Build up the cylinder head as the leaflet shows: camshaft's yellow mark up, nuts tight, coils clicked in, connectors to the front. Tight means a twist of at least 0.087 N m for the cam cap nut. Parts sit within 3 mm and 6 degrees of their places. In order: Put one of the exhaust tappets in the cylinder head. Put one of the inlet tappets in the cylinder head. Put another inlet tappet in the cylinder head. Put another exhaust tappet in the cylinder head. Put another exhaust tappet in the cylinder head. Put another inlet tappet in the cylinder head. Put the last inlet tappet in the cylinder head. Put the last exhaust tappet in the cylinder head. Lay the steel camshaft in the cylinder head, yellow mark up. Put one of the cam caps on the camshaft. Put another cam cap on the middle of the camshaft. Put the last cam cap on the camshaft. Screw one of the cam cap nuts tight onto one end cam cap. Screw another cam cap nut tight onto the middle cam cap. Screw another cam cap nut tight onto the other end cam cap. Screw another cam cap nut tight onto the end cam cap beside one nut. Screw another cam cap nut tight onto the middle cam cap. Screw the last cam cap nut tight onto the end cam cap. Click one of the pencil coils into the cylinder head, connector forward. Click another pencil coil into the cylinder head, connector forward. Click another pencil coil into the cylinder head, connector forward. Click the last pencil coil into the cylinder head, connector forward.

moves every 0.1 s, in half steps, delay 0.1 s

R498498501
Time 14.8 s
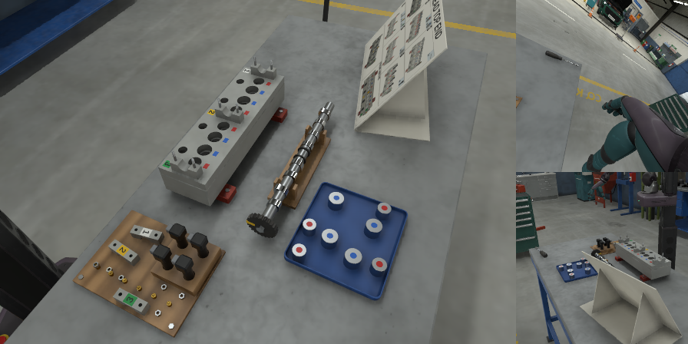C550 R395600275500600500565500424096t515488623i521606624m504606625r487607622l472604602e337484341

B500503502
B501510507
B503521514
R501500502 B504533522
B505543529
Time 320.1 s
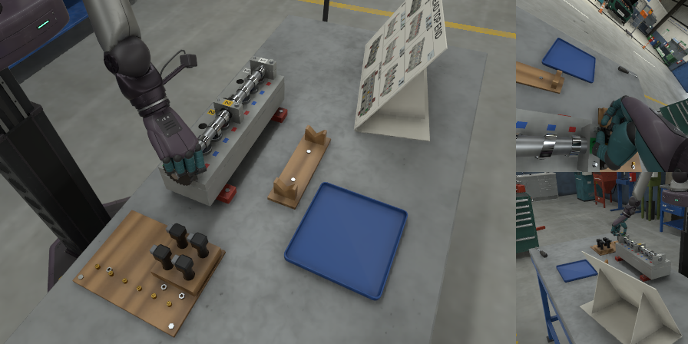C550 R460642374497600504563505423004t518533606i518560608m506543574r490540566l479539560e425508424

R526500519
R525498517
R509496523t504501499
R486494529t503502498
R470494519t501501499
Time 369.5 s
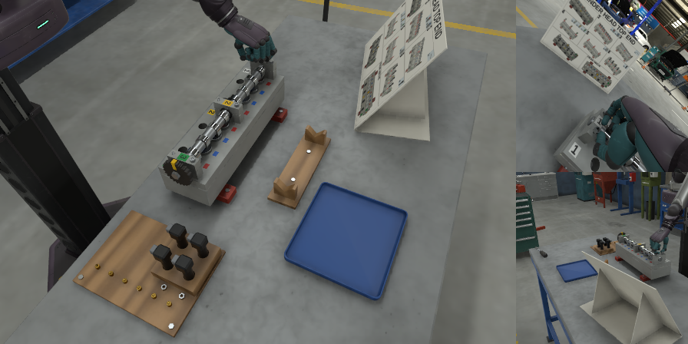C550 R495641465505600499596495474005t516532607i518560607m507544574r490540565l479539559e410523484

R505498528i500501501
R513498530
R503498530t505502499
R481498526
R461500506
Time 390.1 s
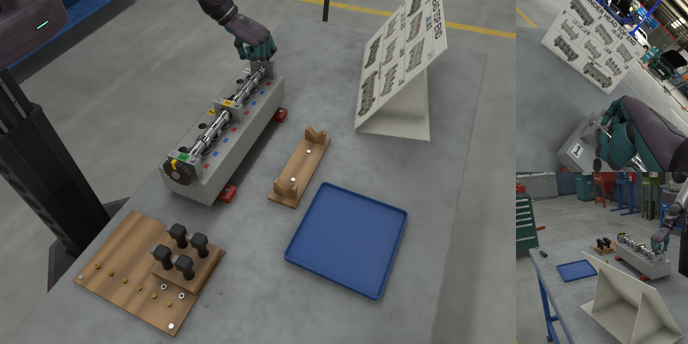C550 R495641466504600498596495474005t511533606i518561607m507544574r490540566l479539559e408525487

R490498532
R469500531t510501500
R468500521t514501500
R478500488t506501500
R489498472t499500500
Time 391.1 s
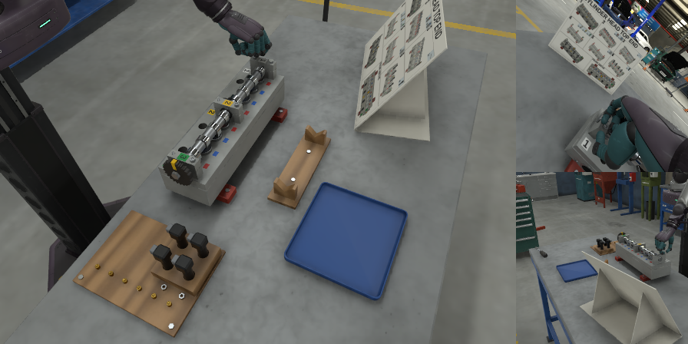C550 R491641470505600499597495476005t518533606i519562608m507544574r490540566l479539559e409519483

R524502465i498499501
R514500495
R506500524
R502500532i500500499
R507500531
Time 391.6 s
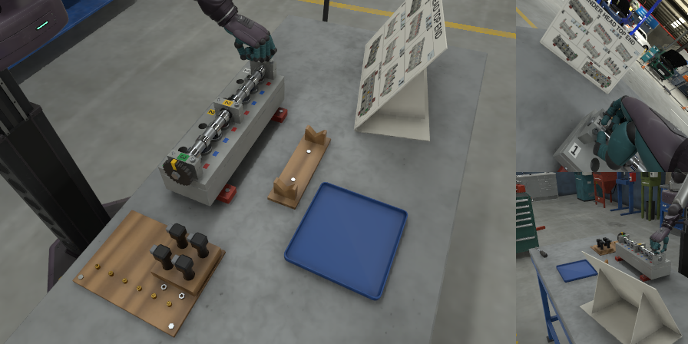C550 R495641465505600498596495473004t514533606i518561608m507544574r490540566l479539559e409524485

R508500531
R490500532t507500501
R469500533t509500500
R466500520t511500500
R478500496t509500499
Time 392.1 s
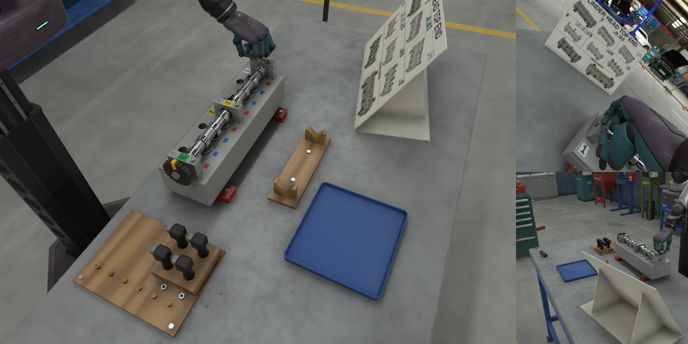C550 R492641471505600499596495474005t517533606i518561608m507544574r490540566l479539559e404525490

R489498472t501500500
R492498467t499500500
R486498465t498500500
R482498464
R495498472t499500500
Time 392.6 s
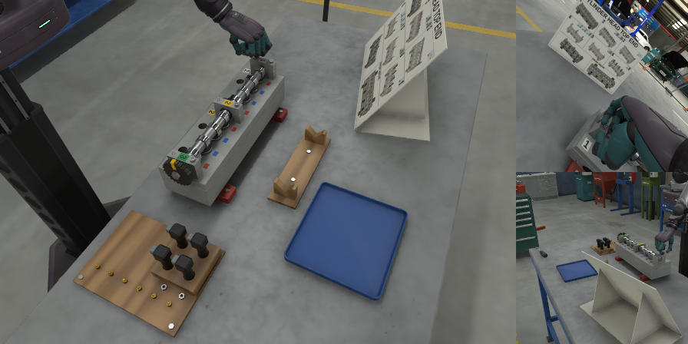C550 R491641470505600499597495475005t518533606i519563608m507544574r490540566l479539559e408520484

R509498482
R512498485i499498500
hold
hold
hold
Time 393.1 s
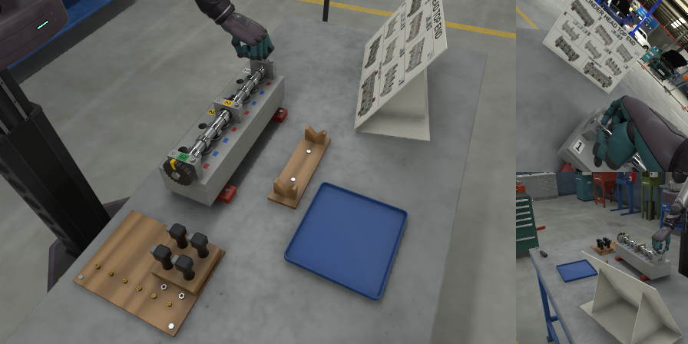C550 R493641466505600499596495474005t517533606i518561608m507544574r490540566l479539559e408523485

R498498501
hold
hold
R495502495501506502500
R496502499501510504500t500504500i501495500
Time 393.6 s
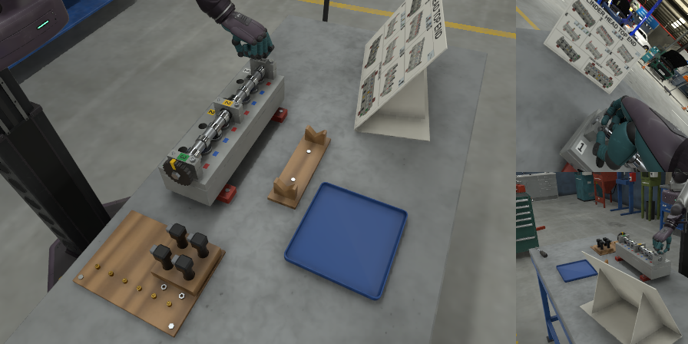C550 R493641467504600499596496473005t517533606i518561608m507544574r490540566l479539559e407524486

hold
Rt500504500i500495500
Ri500500499
Rt501501498i501495497
Rt502509494i503487492m500500497r500500497l500501498
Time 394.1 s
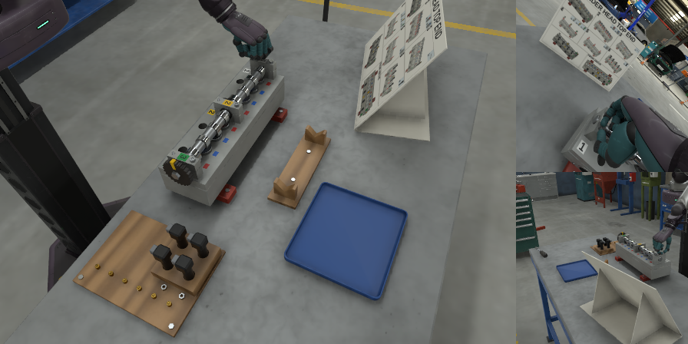C550 R493641467502600499595497469000t518536606i519558608m507544574r490540566l479539559e404528491

Rt502517489i504481487l501500497
Rt503519487i505479485m500500497r500500497l501500497
R496500499500504500500t503521487i505478485m500500497r500500497l501501498
R494502498500522500500m500500497l501500498
R494502498500542500500m500500497r500500497l500500498
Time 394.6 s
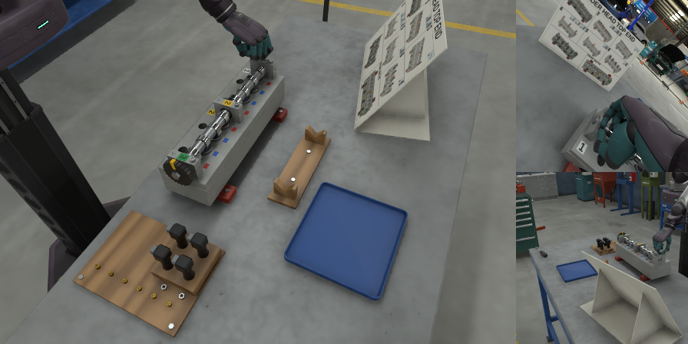C550 R493641467502600499594497466000t518536606i519556609m507544569r490540562l479540555e402531494

R494502500500560500500t503521486i505479484m500500497l500500498
R493500502500572500500m500500497r500501497l500500498
R493500502498578499500
R494500500498582499500t503521486m500500497r500501498l500501498
R494500500499568498500
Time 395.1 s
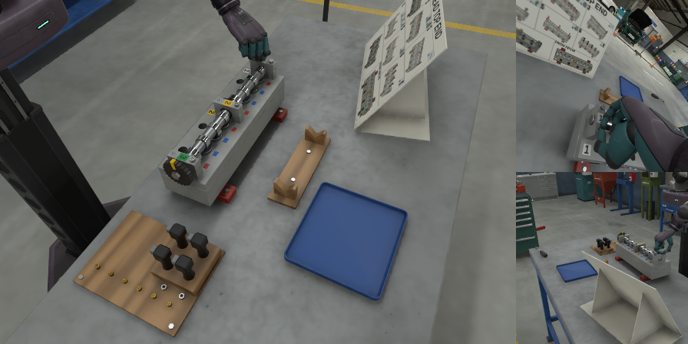C550 R493641467502600498562498422000t517536606i518557609m507544564r490541558l478540552e389561506

R494500500499544498500m500501498r500501498
Rt502511494i503488493m500501500r500500499
Rt501500500i500499500m500500501r500500501l500499501
Rt500498500i500502500
Rt500495501i500504500m500499501
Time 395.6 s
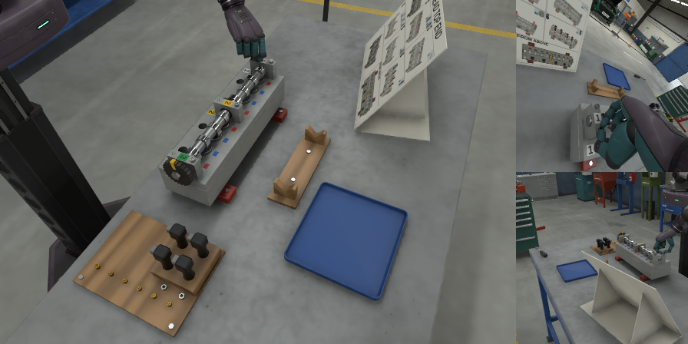C550 R492641468502600497551497414001t517536606i518558609m507544564r490541558l478540553e390565505

Rt500494502i500504500
Rt500498500
Rt500500499i500502499
R499498498
Rm500500503r500500502l501500502
Rm500500506r500499504l501500503
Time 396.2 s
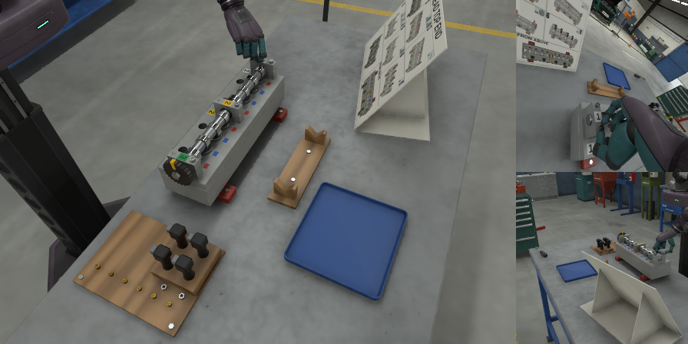C550 R492641468502600497551497414006t517532606i518562608m507544565r490541559l478540553e390565505

R498496499m500500506r500499504
R498492499m499500505r500499504
R498490499m499500504r500500504l500500502
Rr500500502
Rr500500502l500500502
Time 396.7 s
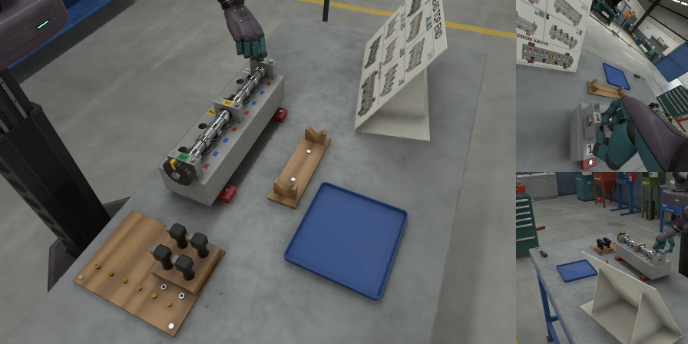C550 R492640468502600497551497414006t517532606i518563608m506543574r490540565l478540557e390565505

Rl500500502
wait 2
R499498498500478500500t500502500i500498499
R499498498500454500500t500504499i500495498m500500497r500500498l501500499
R499498498500432500500t500501500i500498499m501500500r500501500l501500501
R497498497500424500500t500499501i500500501m500500501r500500501e510404494
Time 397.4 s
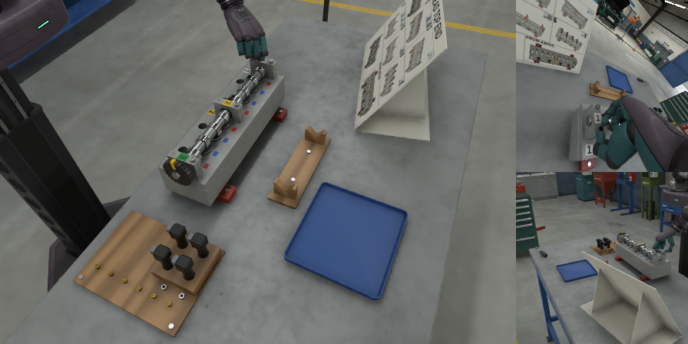C550 R492640468502600498568497427002t517535605i518560607m506543572r490540565l479539558e389559506

R497498497500422500500t500498501r500500501
R497500495500424500500
R497502495500432500500
R498502493498442499500
R501498498499448498500e617366319
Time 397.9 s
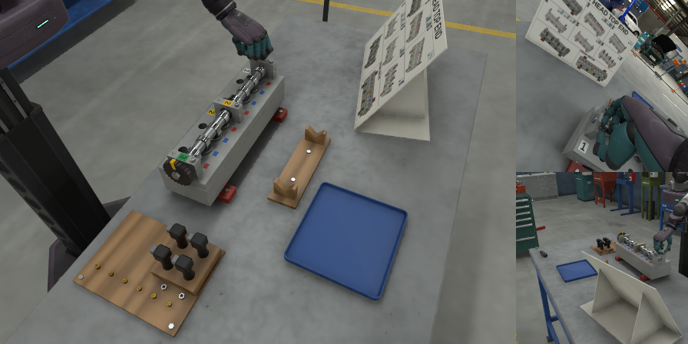C550 R492641467502600499594498467004t517533606i518561608m506543574r490540566l479539560e405526490

R501496502501450498500i500500499
R500496506502446499500
R501498504502450499500t500505500i500495500
R501498504502466499500
Ri500495500
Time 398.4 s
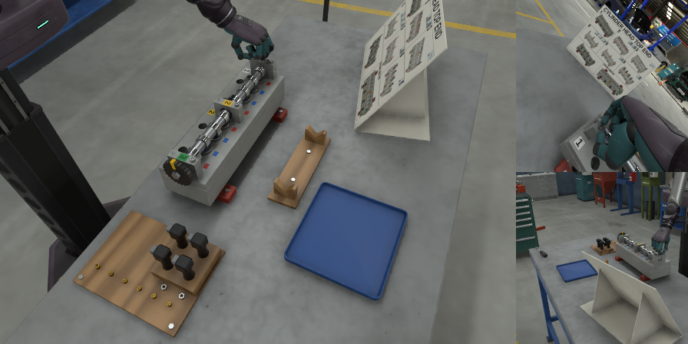C550 R493641467503600499600497503001t517535607i518559608m506543574r490540566l479539560e423513455

R497500503502494501500t500498499i500499499
R496500501t502508494i502491494m500500498r500500498l500500498
Rt503516489i504484489m500500497r500500497
R495502497500506500500t503521487i504480486m500500497r500500497l500500497
R495502497499526502500t503520487m500500497r500500497
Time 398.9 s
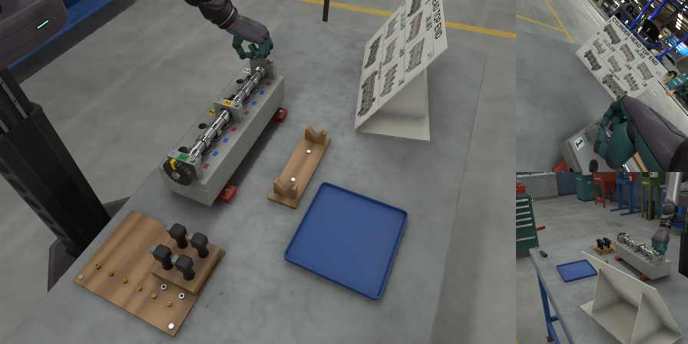C550 R493641468503600500600497507000t518536606i519557608m506543571r490540564l479540557e423512453

R493504494499548502500t503521486i505479485m500500497r500500497l501500498
R493506496499558502500m500500497r500500497l501501498
R493504496500558500500m500500497r500500497l500501498
R493504496501554498500e377640697
R495502497501558498500m500500497r500501497l500500498e374674670
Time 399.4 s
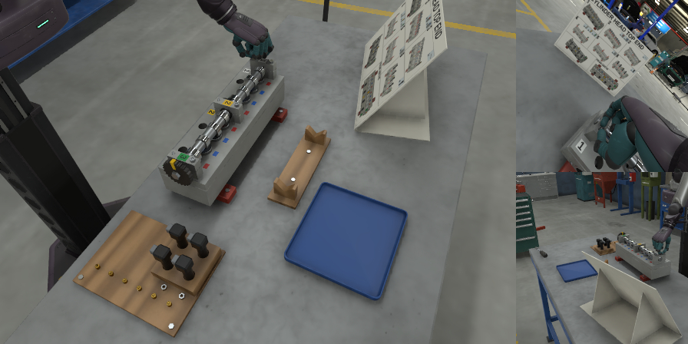C550 R493641467502600500597498475000t518536606i519557608m506543567r491540560l479540554e406526489

R494502498498566499500e386688628
R494500498498560499500t503521487m500501497l500501498
R494500498496540499500t503520487i504480486
Rt502510495i502489494m500501500
Rt501500500i500500499m500499502l500499501
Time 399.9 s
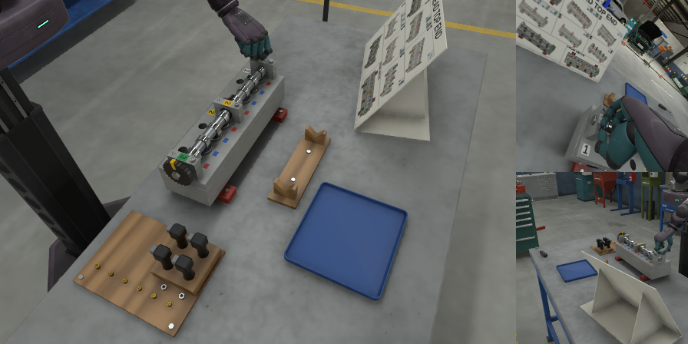C550 R493641468503600498581497441000t516536606i519557608m506544563r491541557l478541552e391551505

Rt501497500i499502499r500500501
Rt501495501i499504499m500499501
hold
Rt500499500i500503501m500500501l501500501
Rt500500499m500500505r500500502l500500502
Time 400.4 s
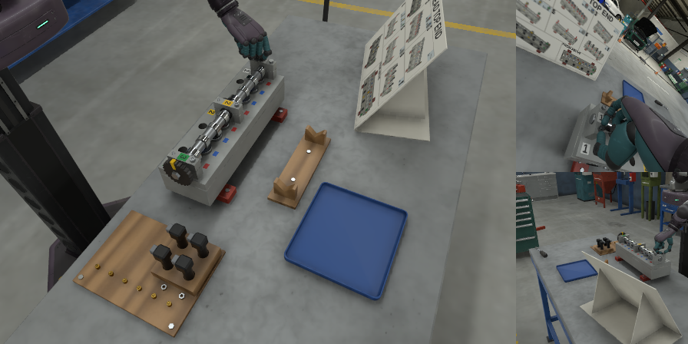C550 R492641467502600498580497440005t517532607i518561607m506543565r491541558l478540553e391552505

Ri500501500m500500506l500500503
R498496499t501499500m500500506r499500504l500500503
R496492499m500500504r499500504l500500503
hold
Rm500501502r500500502
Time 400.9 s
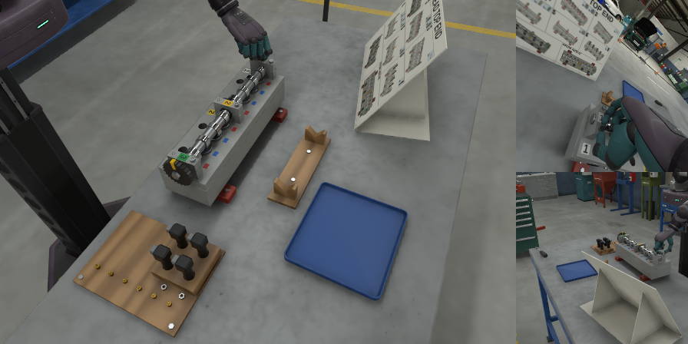C550 R492641467502600498580497440006t518532606i518562608m506543573r490541563l478540558e390551505

R499496498r500500502l500500501
Rr500500502
hold
Rl501499501
R498498499500496500500t500501500i500499500
R498498499500484500500t500503499i500497499m500500499r500500499l501499500
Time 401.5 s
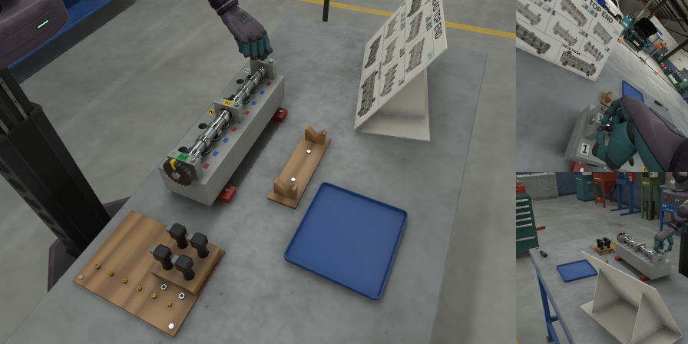C550 R493640467502600498580497440006t518532606i518562608m506544574r490541565l478540559e391551505

R499498498500472500500t499500500i500499500m500499500r500500501l500499500
R497504497500466500500t500502499i500498499m500500499r500499500
R499506498501466498500t500503501i501496501m500500501r500500501
Ri500496501
Rt500503501i500496501
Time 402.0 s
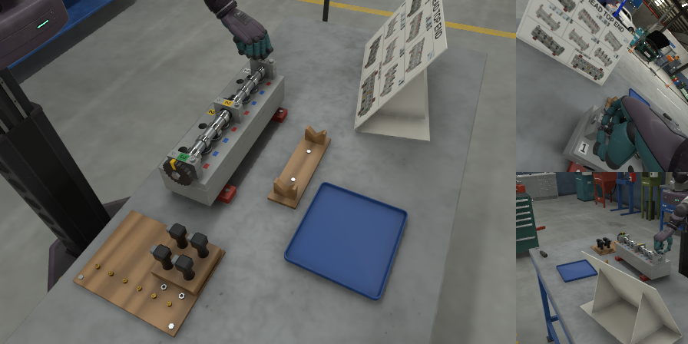C550 R493641467503600498590497457001t518535606i519559608m506543574r490540566l478539559e397538500

R496500499500496500500t500499500i500499500
Rt501507495i502491494m500500498r500500498l501501499
Rt502515490i504484489m500500497r500500497l501501497
R496500499502506501500t503520487i505480485m500500497r500500497
R496500499502526501500m500500497r500500497l501500497
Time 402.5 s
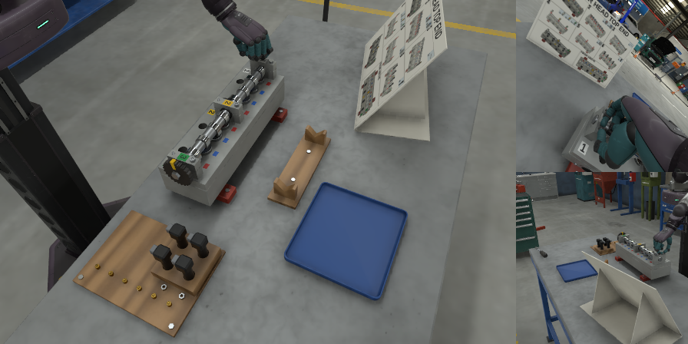C550 R493641467503600499592497460000t518536605i518557608m506543572r490540564l479539557e398537499

R496498499500550500500i505479485m500500497r500500497
R494498500498566499500m500500497r500500497l500500498
R494498500498574499500t504520487m500500497r500500497l500500498
R494500500500574500500
R494500500500570500500i505478484m500500497r500501497l500501498
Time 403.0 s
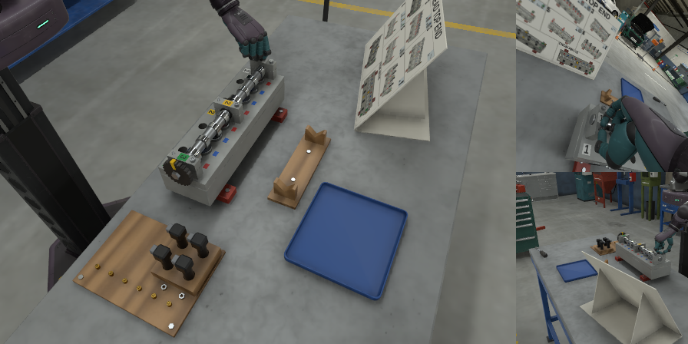C550 R493641467502600498570497429000t516537606i518558609m506544568r490540560l479539554e390559506

R496500499498548499500
R496500499498526499500t503515491i503484490r500500499
Rt501505498i501495498m500500501r500499501l500499501
Rt500499500i499501500m500500502
Rt500496500i499504500r500500501
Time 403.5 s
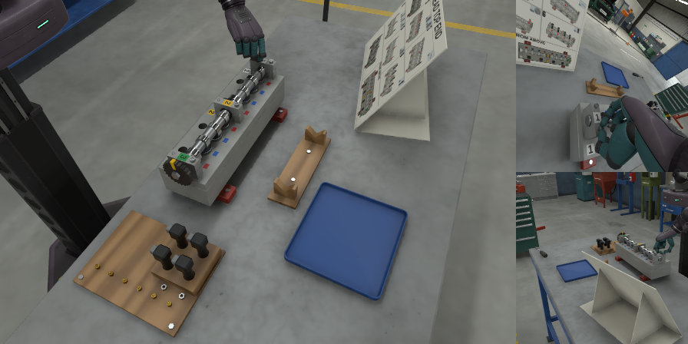C550 R492641467502600497548497413000t515536606i519557609m506543566r490540558l478540553e391564505

Rt500495501i499505500
Rt500496500
R498498499t501499500m500500502r500500502l501500502
Rm500500504r500499503
Rt501500500i500500499m500500505r500500502
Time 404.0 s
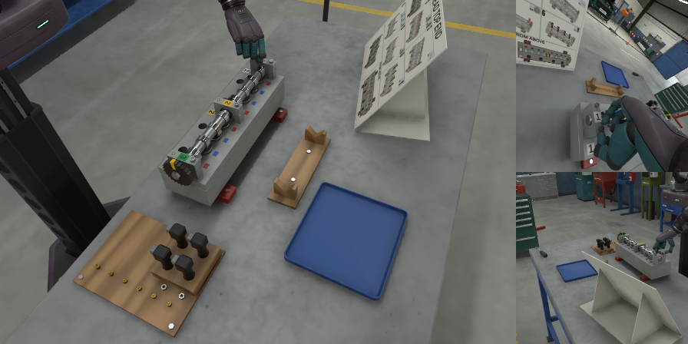C550 R492642468501600497548497413006t516532606i518562609m506543569r490540561l479539555e391565505

Rt501500500m500500505r500500502l500500502
R498496499m500500502r500500502
R498494499m500500502l500500502
R498490499r500500502l500500502e500506500
Rr500500502
